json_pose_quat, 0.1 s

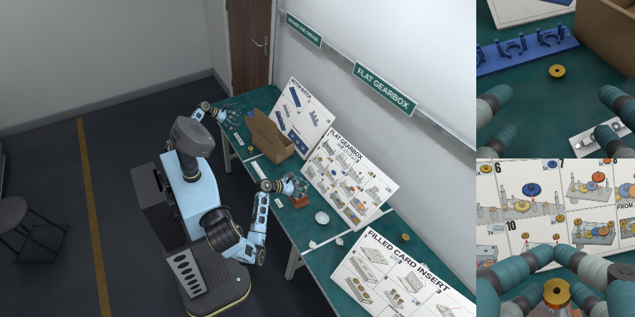R 550 -66 114, 92 -21 -32, -22 -98 1, 0, tips 18 -8 130, 19 5 130, -19 18 131, -19 -17 131. L 457 543 76, 75 -33 -57, -41 -91 0, 66, tips 19 41 131, 19 -41 131, -19 -41 131, -19 41 131. Base. Camera -24 -658 1259, 24 60 -76, 91 -42 -4
{"right": {"position": [0.550, -0.066, 0.114], "rotation": [0.067, 0.808, -0.088, 0.578], "gripper": 0.000, "thumb": [0.018, -0.008, 0.130], "index": [0.019, 0.005, 0.130], "middle": [-0.019, 0.018, 0.131], "ring": [-0.019, -0.017, 0.131]}, "left": {"position": [0.457, 0.543, 0.076], "rotation": [0.094, 0.867, -0.185, 0.454], "gripper": 0.066, "thumb": [0.019, 0.041, 0.131], "index": [0.019, -0.041, 0.131], "middle": [-0.019, -0.041, 0.131], "ring": [-0.019, 0.041, 0.131]}, "base": [0.000, 0.000, 0.000]}

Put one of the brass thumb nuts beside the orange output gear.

{"right": {"position": [0.550, -0.065, 0.114], "gripper": 0.004, "thumb": [0.018, -0.014, 0.131], "index": [0.019, 0.012, 0.131], "middle": [-0.019, 0.017, 0.131], "ring": [-0.019, -0.016, 0.130]}, "left": {"position": [0.493, 0.526, 0.071], "rotation": [0.105, 0.846, -0.187, 0.487], "gripper": 0.043, "thumb": [0.019, 0.029, 0.131], "index": [0.019, -0.029, 0.131], "middle": [-0.019, -0.029, 0.131], "ring": [-0.019, 0.029, 0.131]}}
